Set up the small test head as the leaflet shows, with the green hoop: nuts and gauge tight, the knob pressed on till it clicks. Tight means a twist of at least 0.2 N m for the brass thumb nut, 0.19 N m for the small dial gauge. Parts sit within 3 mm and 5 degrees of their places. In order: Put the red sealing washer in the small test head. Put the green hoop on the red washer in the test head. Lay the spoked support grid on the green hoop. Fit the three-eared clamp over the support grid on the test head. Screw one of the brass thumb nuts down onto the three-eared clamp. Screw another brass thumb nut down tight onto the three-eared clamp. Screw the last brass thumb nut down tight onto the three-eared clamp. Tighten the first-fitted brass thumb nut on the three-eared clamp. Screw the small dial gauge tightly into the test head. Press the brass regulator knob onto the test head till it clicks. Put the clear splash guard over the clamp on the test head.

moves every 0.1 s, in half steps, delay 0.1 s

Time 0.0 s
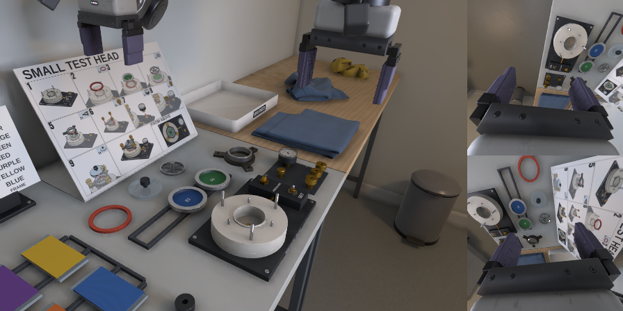C529 R445542412500600500413500550094e443525489 L539538365500600500413500550094e620498376

hold
R516502482490496497500e494496501 L505510506500498500500
R544506453473492492500e483490502 L515524517500492500500
R570506435460490487500e494496498 L525538527500488500500
R588502434458486483500 L531546532500486500500
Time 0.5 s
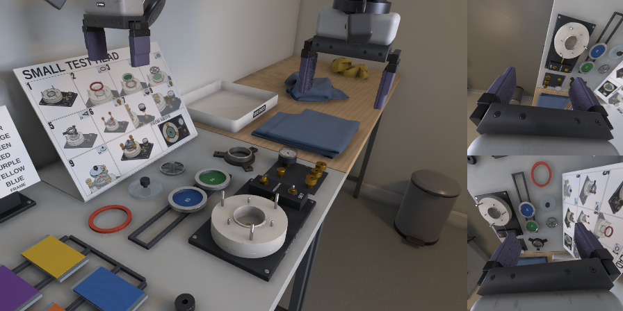C529 R451543406504599488411509546094e441524489 L541541367500600500411500546094e622499377

R604498444460484480500 L536552535500484500500
R613498455467484480500 L539558538500482500500
R614500477479482481500 L540562540500480500500
R614502499491480483500 L541562542500480500500
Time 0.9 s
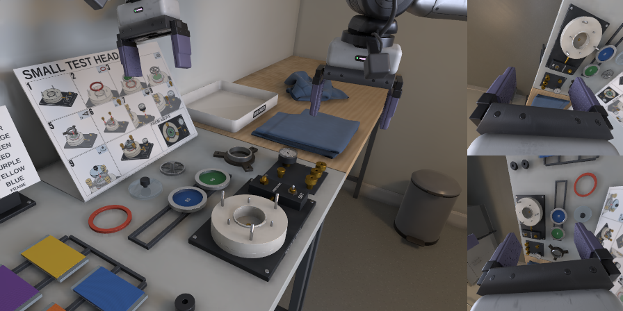C529 R473543395519592465410531531094e448528487 L549552375500600500406500535094e629502383

R610502511498480483500 L541562542500480500500
R608502517499480484500 L541562542500482500500
R601498520498480486500 L538558539500482500500
R593494521500482487500 L536554538500484500500
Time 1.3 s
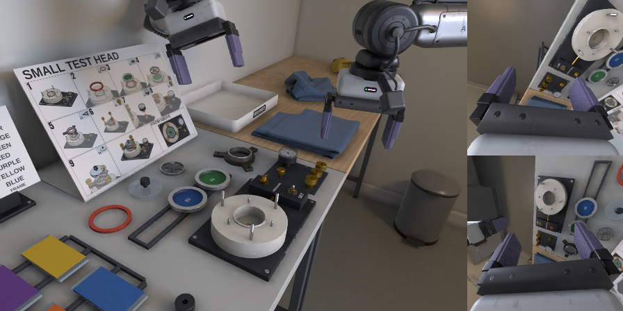C529 R496543397535588467411542517094e458532486 L557566383500600500402500522094e637506390

R581492519500484487500 L531548532500486500500
R569492515500486490500 L526542528500488500500
R544496511500492493500 L517528518500490500500
R519496505 L508512509
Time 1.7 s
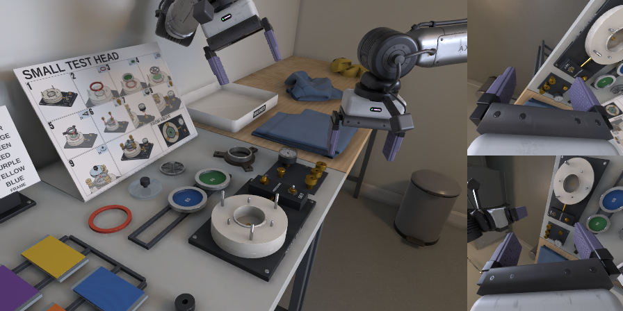C529 R512542401545584471413549507094e465535486 L564575390500600500401500512094e642508397

hold
hold
hold
B501500497
B503500490
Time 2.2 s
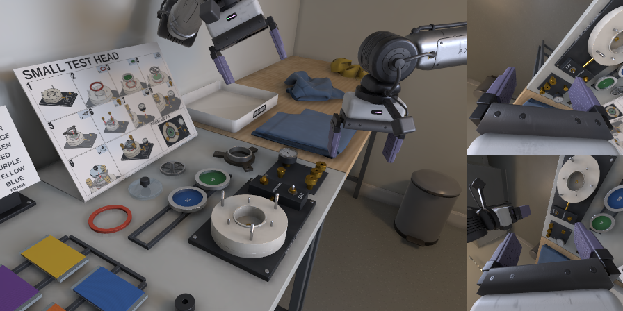C529 R513542402546584471413550507094e466535486 L564576390500600500401500510094e643508398

B506500480
B509500469
B511500459
L498500499 B514501449
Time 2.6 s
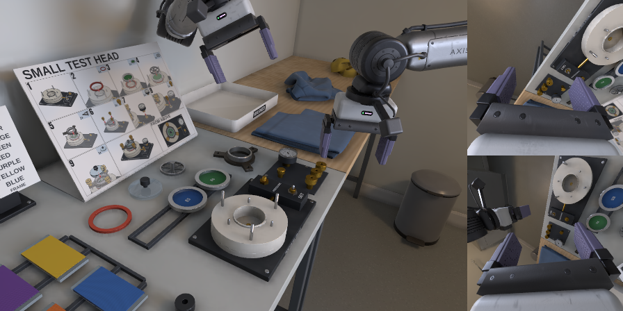C529 R509542402545584469414550510094e465535488 L560576389500600500401500514094e637508391

B517502441
B519502434
B521503428
B523505423
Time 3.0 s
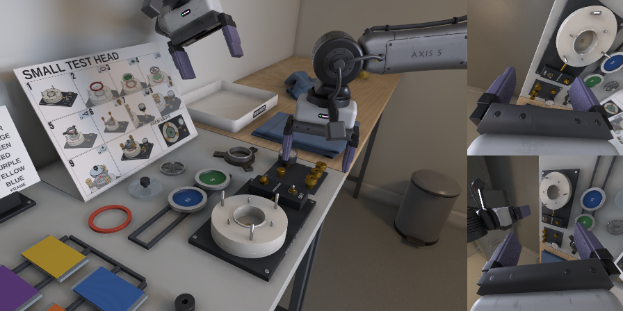C529 R490542404538584462417550525094e463535496 L538576381500600500405500532094e616508372

B524506420
B524508418
B523510417
R503502500 B523511417
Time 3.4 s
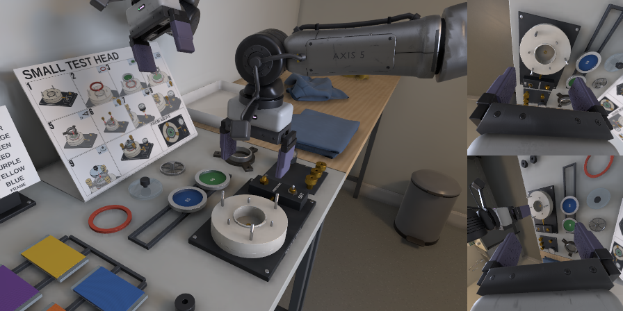C529 R468542409529584454425550544094e463535506 L510576377500600500415500553094e584508349

B521511420
B519512423
B517513428
B516513433
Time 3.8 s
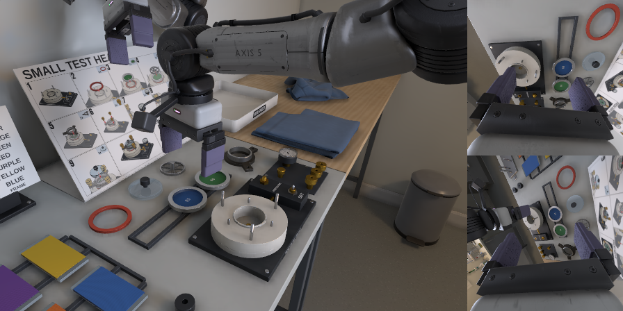C529 R450542419517584448437550560094e468535514 L483576378500600500430500571094e548508333

B513511440
B510510448
B508509457
B506507467
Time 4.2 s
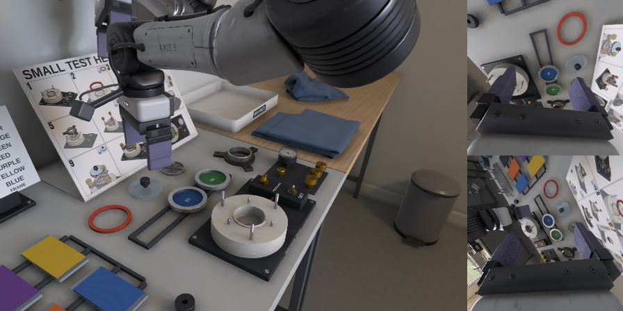C529 R440542428507584446449550570094e474535518 L464576382500600500444500583094e521508326

B504505477
B502502488
hold
hold
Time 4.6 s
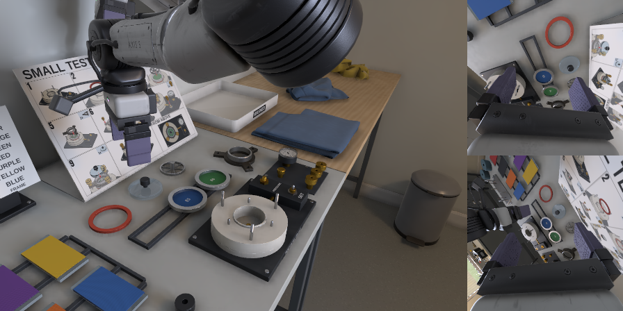C529 R437542432503584446455550574094e478535519 L458576384500600500450500587094e510508325

hold
hold
hold
L479516501
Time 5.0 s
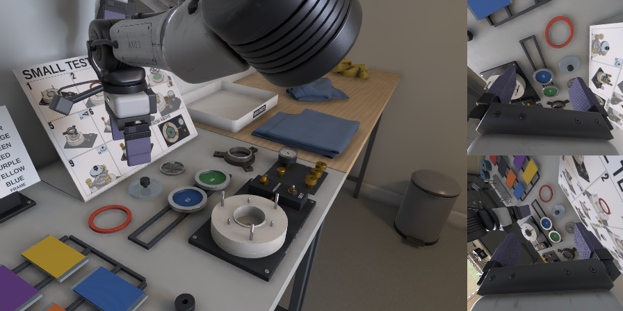C529 R437542432503584446455550574094e478535520 L458576384500600500450500587094e510508325

L459536501
L444560505
L442580503
L450594502
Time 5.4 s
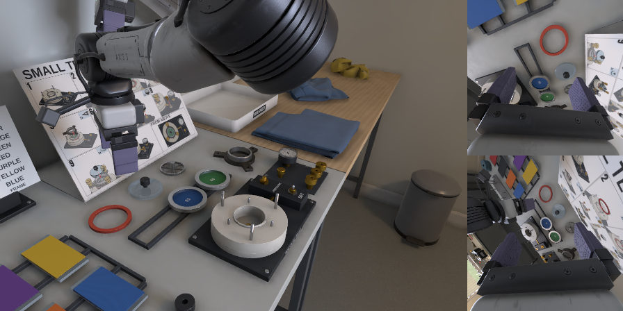C529 R437542432503584446455550574094e478535520 L451583384500600500450500587094e506512329

L463596502
L482582501
L494560501
L501532498
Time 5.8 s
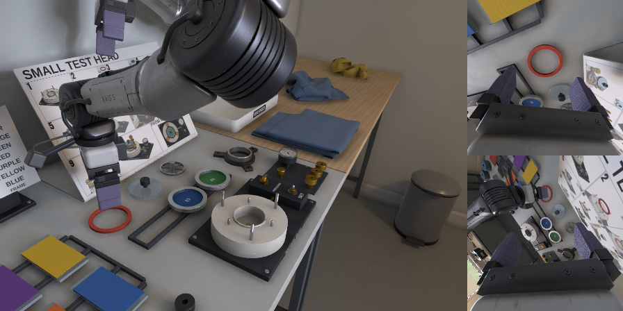C529 R437542432503584446455550574094e478535519 L443600385501600500450500587094e501520340

L501512498
hold
hold
hold
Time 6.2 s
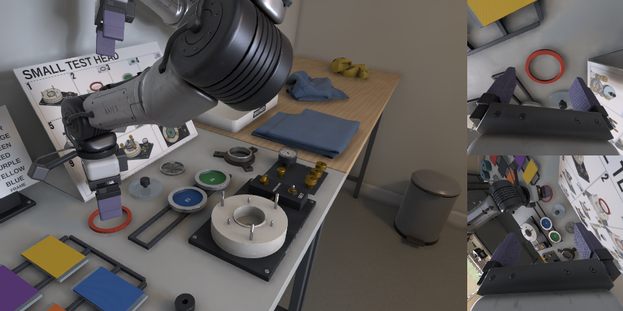C529 R437542432503584446455550574094e477535519 L443606385500600500450500587094e501522342

hold
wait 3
L502518501
L502538501
L503546502e491512521
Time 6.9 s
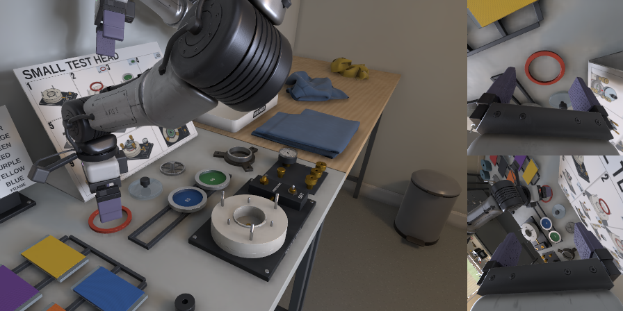C529 R437542432503584446455550574094e478535520 L443609385500600500450500587094e501522343

L500544500
L498532499
L500522500
L502512501
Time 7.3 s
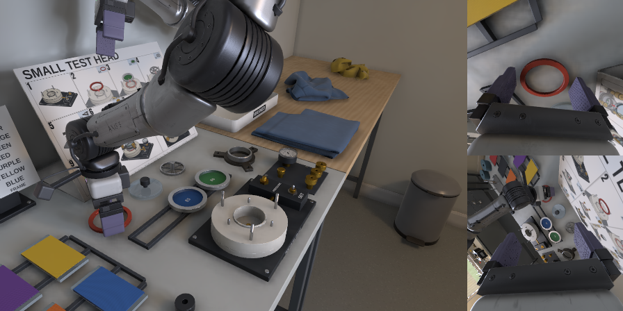C529 R437542432503584446455550574094e478535519 L443616385500600500450500587094e499524347

L500504500
hold
L500500500500502500480
L500500500
hold
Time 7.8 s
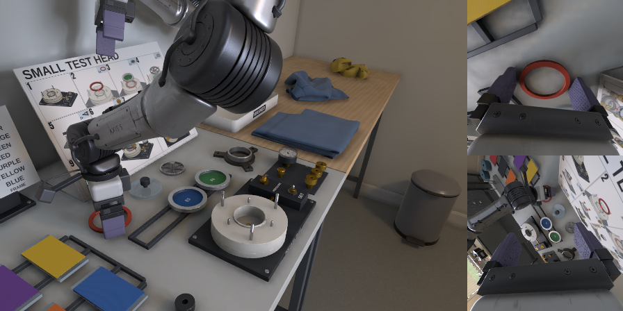C529 R437542432503584446455550574094e478535520 L443618385500600500450500587094e499525348

hold
hold
hold
hold
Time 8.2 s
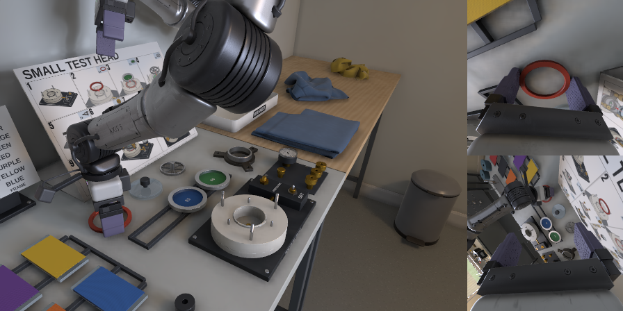C529 R437542432503584446455550574094e478535520 L443618385500600500451500587082e499525348

hold
hold
L500500500500500500490
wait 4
L503476500
L507450500
L526430495
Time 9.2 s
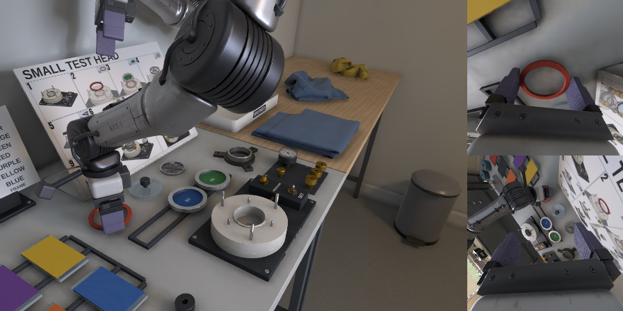C529 R437542432503584446455550574094e478535520 L443614385500600500451500587081e499524347

L548424494
L572432492
L587446491e554464443
L596456490e556462447
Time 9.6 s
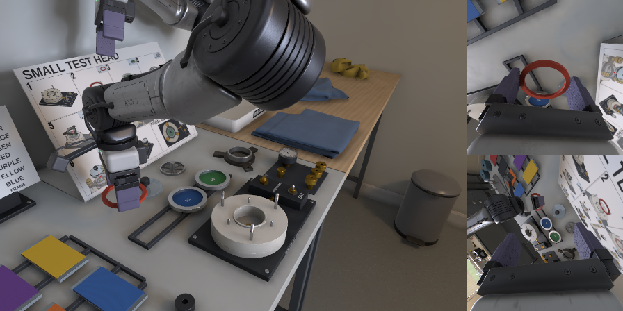C529 R437542432503584446455550574094e478535520 L454600384500600500451500587081e507519336

L599464490e558464454
L600472491e559466460
L600478491e558464464
L601482490e556462467
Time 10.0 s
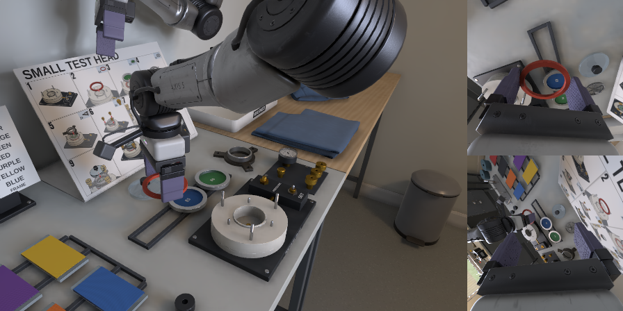C529 R437542432504584446455550574094e478535520 L475593382500600500451500587081e519511326

L601484490e553462470
L603490491e552464475
L603494491e550464478
L603500491e546468483
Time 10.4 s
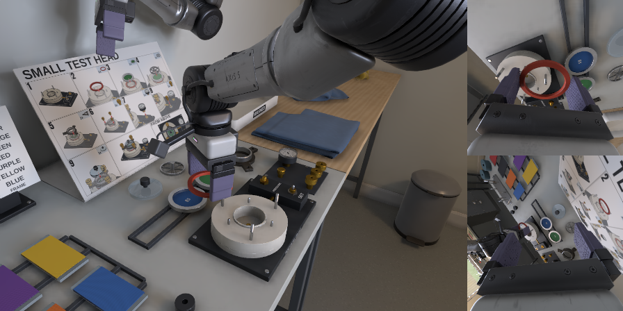C529 R437542432504584446455550574094e478535520 L494590380500600500451500587081e531503320

L595508492
L562522495
L528532496
L504524498
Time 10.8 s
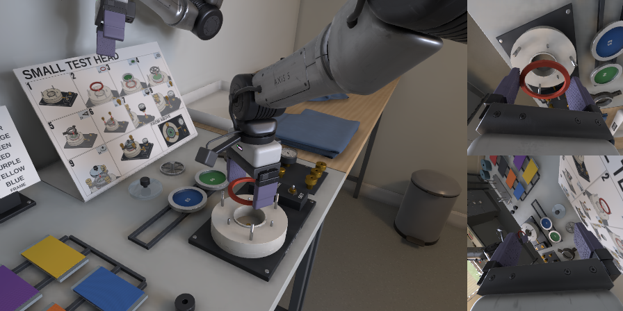C529 R437542432504584446455550574094e477535520 L513593378500600500451500587081e539498317

L500510500
hold
hold
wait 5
L502520501
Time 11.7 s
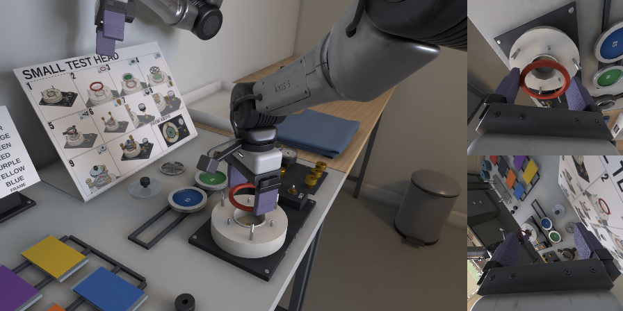C529 R437542432503584446455550574094e477535519 L513595378500600500451500587081e540500318

L503540500
L503542500
L500530500
L500520500
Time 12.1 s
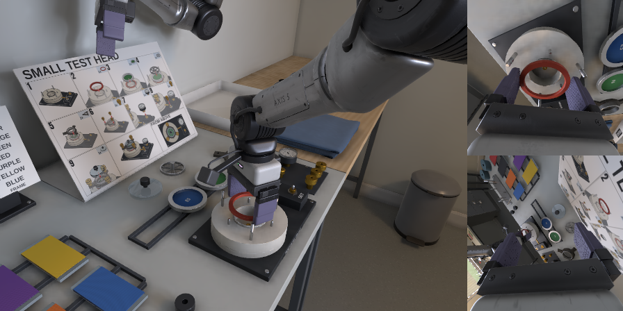C529 R437542432503584446455550574094e477535519 L513600378500600500451500587081e540503321

L500516500
L500512500
L500510500
L500508500
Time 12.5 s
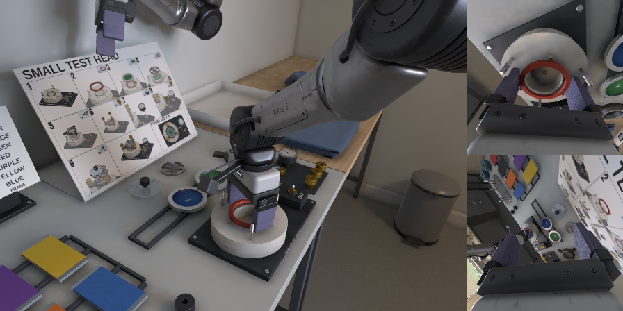C529 R437542432503584446455550574094e477535519 L513605378500600500451500587081e540505322

L500508500
hold
hold
hold
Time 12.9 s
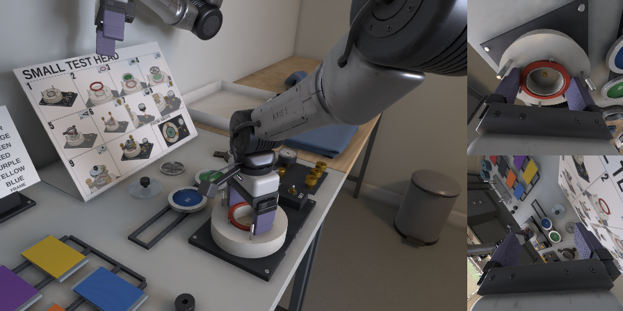C529 R437542432503584446455550574094e477535519 L513606378500600500451500587081e540506323

L500500500500500500510
L500500500500500500509
hold
hold
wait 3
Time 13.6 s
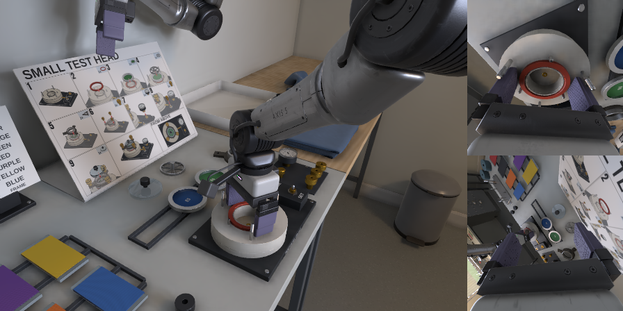C529 R437542432503584446455550574094e477535519 L513606378500600500451500587090e540506323

hold
L500476500
L500448500500500500504
L498422503e495460471
L495412514e492462471
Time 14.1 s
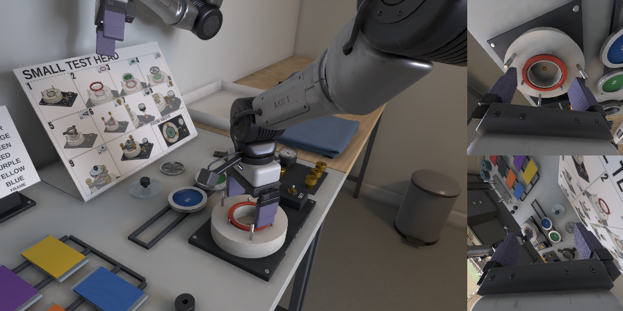C529 R437542432503584446455550574094e478535520 L513599378500600500451500587090e540503321

L482422539
L471442564
L461468586
L456492593
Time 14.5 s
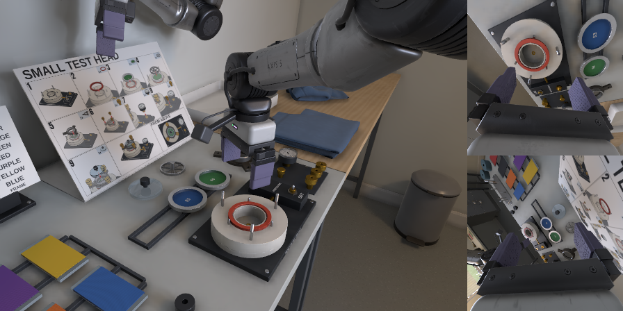C529 R437542432503584446455550574094e477535519 L510585386500600500451500587094e539501319

L455512594
L458524591e470580578
L460536588e467572578
L461546584e468564581
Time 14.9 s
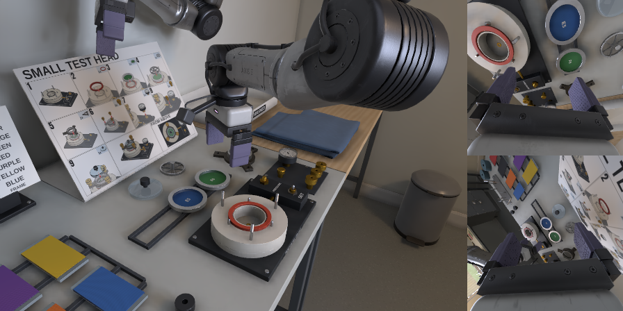C529 R437542432503584446455550574094e477535519 L500587407500600500451500587094e534518333

L467558576e473556578
L472564562e478544569
L485560536e486528547
L493546512
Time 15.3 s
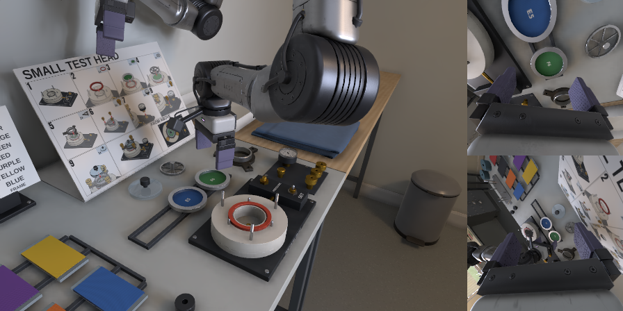C529 R437542432503584446455550574094e478535519 L493600422500600500451500587094e528530350

L500526500
hold
hold
L500500500
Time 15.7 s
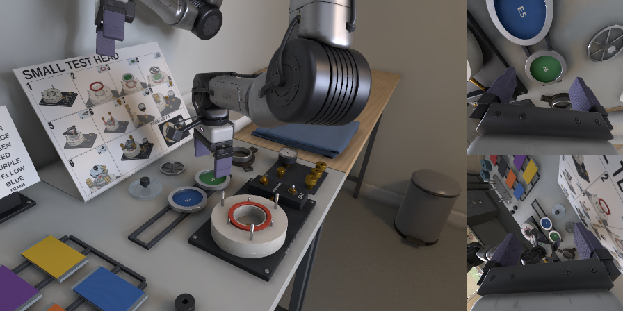C529 R437542432503584446455550574094e477535519 L493604423500600500451500587094e527532353

L500504500500498500500
L500518503
L499534504
L499544504
L500542503
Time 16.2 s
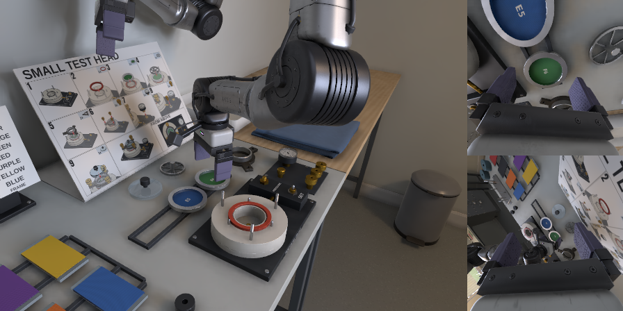C529 R437542432503584446455550574094e478535520 L493608423500600500450500586094e527533355

L500532500
L500522500
hold
hold
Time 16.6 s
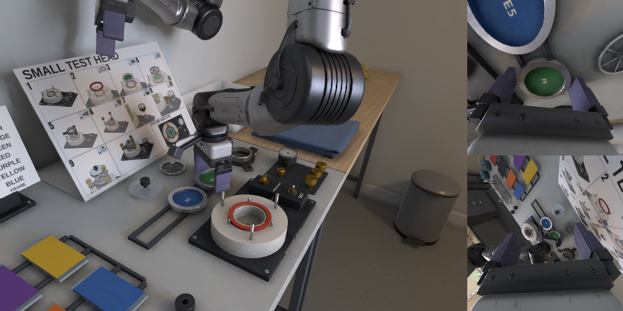C529 R437542432503584446455550574094e477535519 L493615423500600500450500587094e527534358

hold
L500500500500500500482
hold
hold
hold
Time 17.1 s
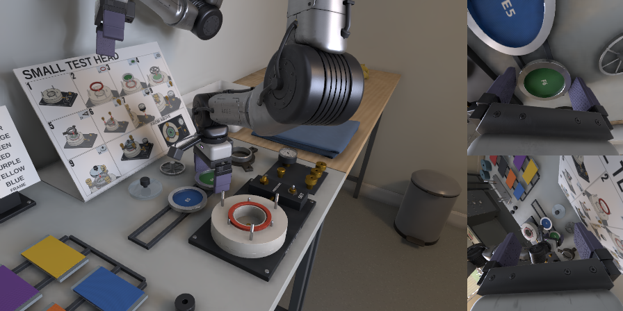C529 R437542432503584446455550574094e478535520 L493616423500600500450500587091e527534358

hold
hold
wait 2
L501476498
L503450492e501486473
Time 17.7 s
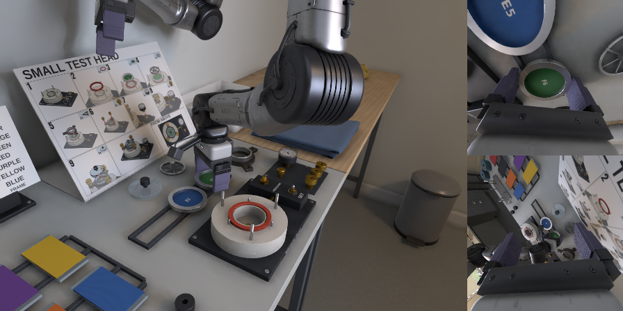C529 R437542432503584446455550574094e478535520 L493616423500600500450500587084e527534358

L512432471e508474450
L522428449e517464432
L532434429
L538446418
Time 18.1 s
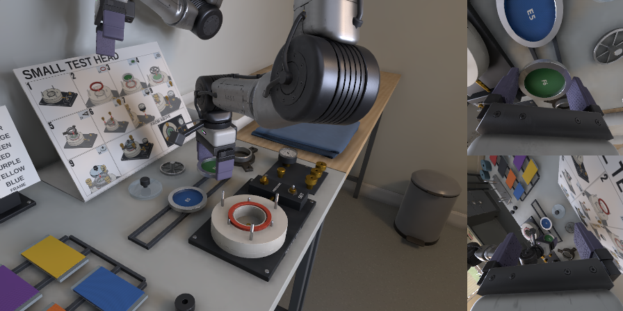C529 R437542432503584446455550574094e478535520 L494605420500600500450500587084e529529349

L540460412
L541470408
L542478406e521422423
L542486406
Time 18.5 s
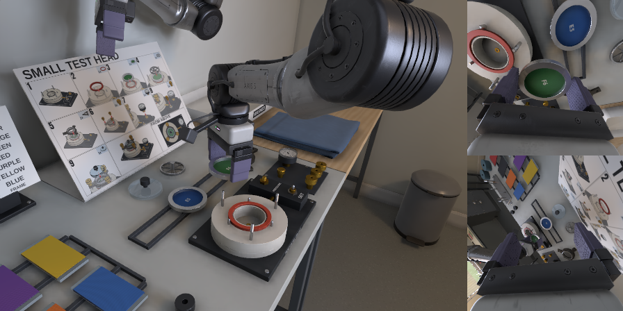C529 R437542432503584446455550574094e477535520 L503594400500600500450500587084e536516332

L541502408
L539516416
L524532445
L510538477
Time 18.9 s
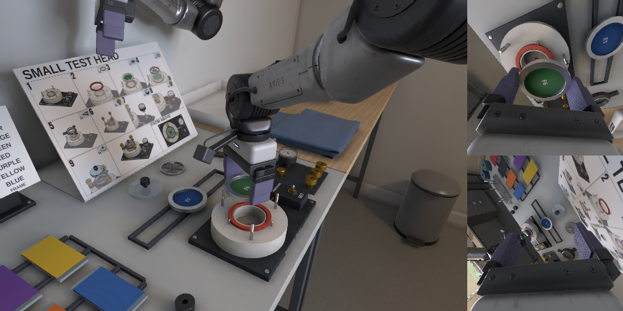C529 R437542432503584446455550574094e478535520 L512594381500600500450500587084e540501319

L501528498
hold
hold
hold
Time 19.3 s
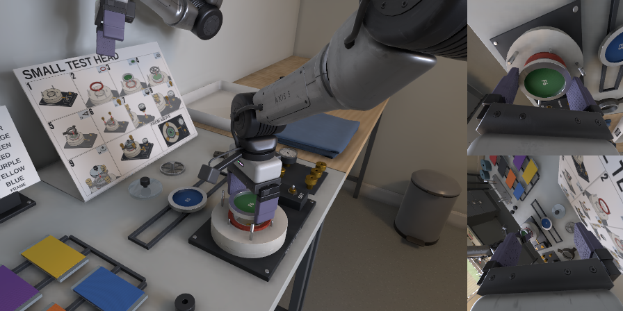C529 R437542432503584446455550574094e478535520 L513599378500600500450500587084e540502320

L499508502
L500516500
L502518501
L500516500
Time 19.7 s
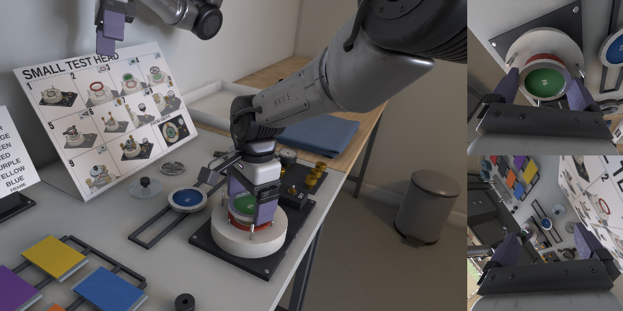C529 R437542432503584446455550574094e478535520 L513600378500600500450500587084e540503321

L500512500
L500510500
L500508500
L500508500
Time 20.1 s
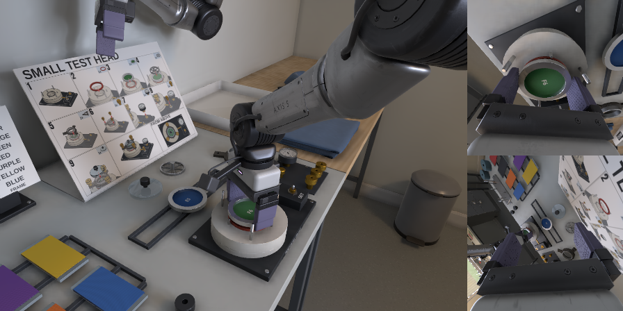C529 R437542432503584446455550574094e478535520 L513603378500600500450500587084e540505322

hold
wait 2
L500500500500500500510
L500500500500500500508
hold
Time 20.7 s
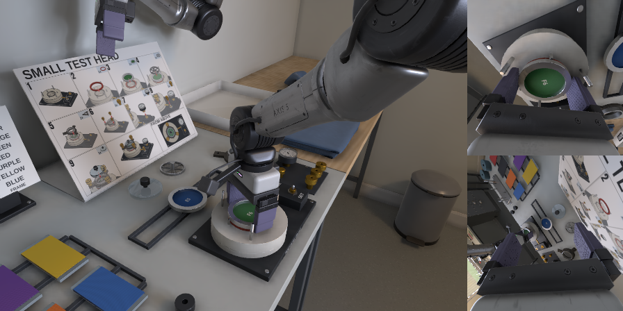C529 R437542432503584446455550574094e478535520 L513605378500600500450500587084e540505322

hold
hold
hold
hold
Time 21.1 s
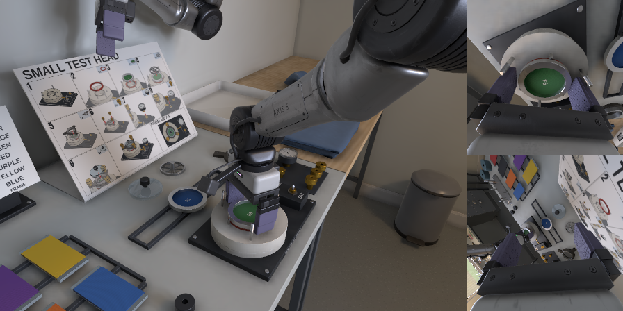C529 R437542432503584446455550574094e478535520 L513605378500600500450500587092e540505322

hold
L500474500
L498446503500500500460e494472478
L485426519500500500460e489476481
L470426540500500500460e485496493
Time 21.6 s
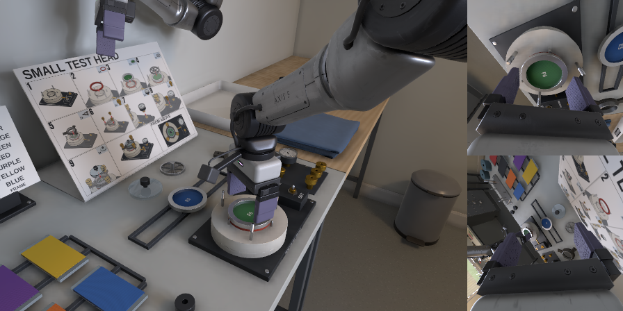C529 R437542432503584446455550574094e478535520 L513597379500600500450500587079e540502320

L452444566500500500460e479530517
L441466583500500500467e471560541
L434482593
L432490592
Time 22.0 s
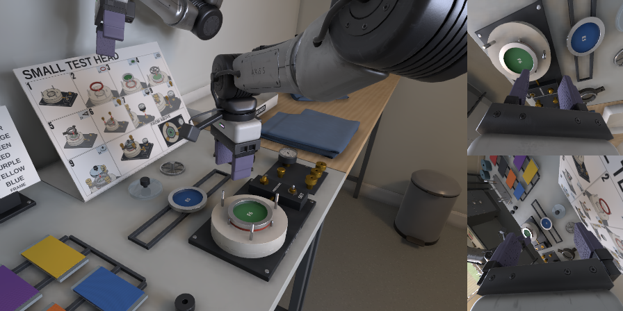C529 R437542432503584446455550574094e478535519 L503587393500600500450500587049e536507323

L435498588
L433504590
L433510590e445562581
L435514588
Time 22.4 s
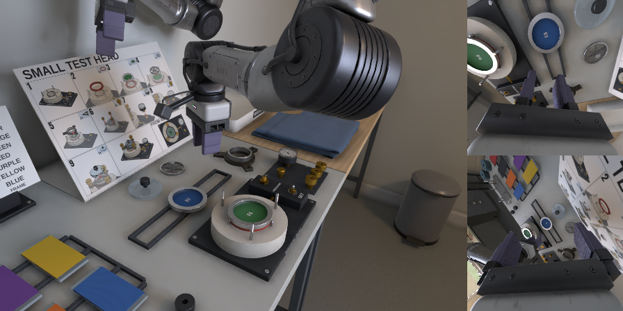C529 R437542432503584446455550574094e477535519 L489587412500600500450500586032e527523338

L436522587
L440530585
L443546577
L450558565
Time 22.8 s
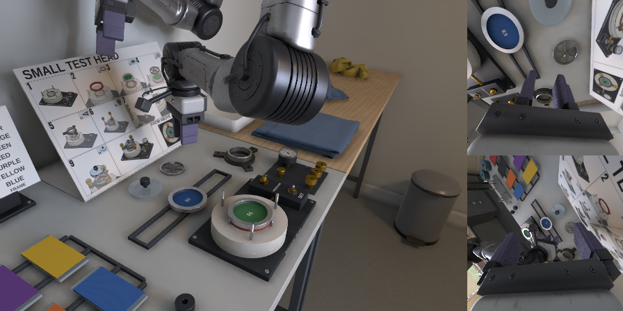C529 R437542432503584446455550574094e478535519 L477591428500600500450500587032e516533357

L471560541e474514550
L489550517
L500530500
hold
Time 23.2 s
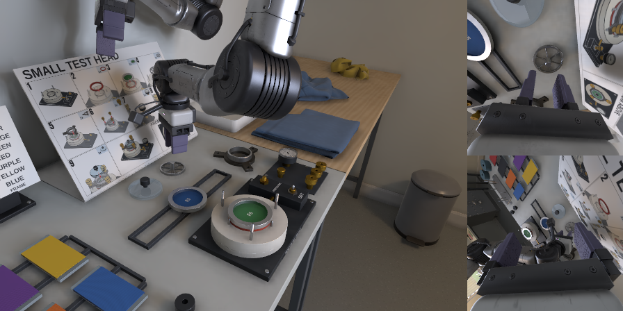C529 R437542432503584446455550574094e478535520 L470603437500600500450500587032e510537369

hold
hold
L490520500500512500500
L482538501500520500500
